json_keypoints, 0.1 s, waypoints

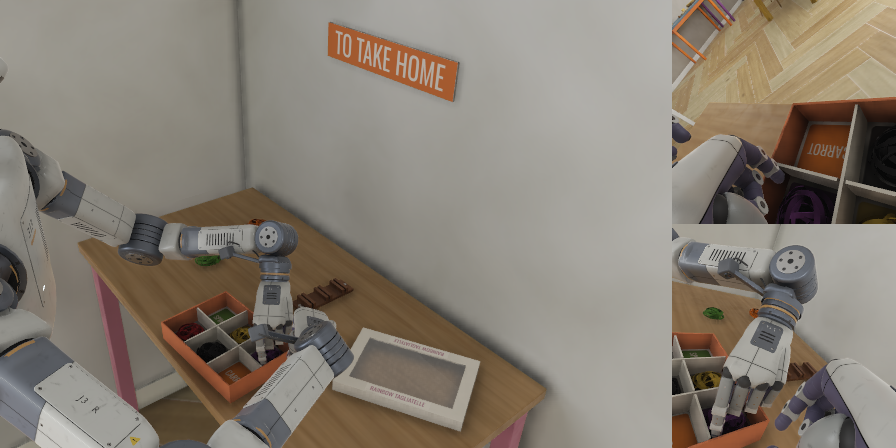R 521 -80 128, -15 40 -91, 40 86 31, 5, tips 15 32 125, 15 62 125, 7 43 74, -10 40 66, -22 39 59. L 495 28 46, 0 0 -100, 35 94 0, 46, tips 15 -5 125, 15 -89 126, 6 -43 70, -10 -42 61, -22 -40 56. Base. Camera 288 -907 905, 30 81 -51, 94 -33 3
{"right": {"points": [539.1, -128.1, 236.3, 515.9, -91.4, 123.7, 526.2, -69.5, 131.6], "thumb": [14.6, 32.4, 124.8], "index": [15.5, 62.3, 125.4], "middle": [6.5, 43.5, 74.1], "ring": [-9.9, 40.2, 66.1], "little": [-21.6, 39.4, 59.2]}, "left": {"points": [494.6, 27.6, 165.6, 506.3, 58.7, 45.6, 483.3, -3.6, 45.6], "thumb": [14.7, -4.7, 124.5], "index": [14.9, -88.8, 125.7], "middle": [6.3, -43.4, 70.1], "ring": [-10.1, -42.1, 60.6], "little": [-21.8, -39.9, 55.7]}, "base": [0.0, 0.0, 0.000]}

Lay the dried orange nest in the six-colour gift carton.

{"right": {"points": [538.9, -128.9, 235.9, 515.0, -91.7, 123.6, 525.8, -69.5, 131.7], "thumb": [14.6, 32.5, 124.8], "index": [14.9, 62.8, 125.5], "middle": [6.5, 43.4, 74.0], "ring": [-10.0, 39.4, 65.0], "little": [-21.6, 39.3, 59.1]}, "left": {"points": [506.7, 86.8, 195.6, 511.6, 119.4, 75.4, 500.6, 53.0, 75.8], "thumb": [14.6, -4.5, 124.5], "index": [14.9, -88.8, 125.6], "middle": [6.3, -43.4, 74.1], "ring": [-10.1, -41.5, 63.7], "little": [-21.3, -39.3, 60.0]}, "base": [0.1, -0.1, 0.000]}
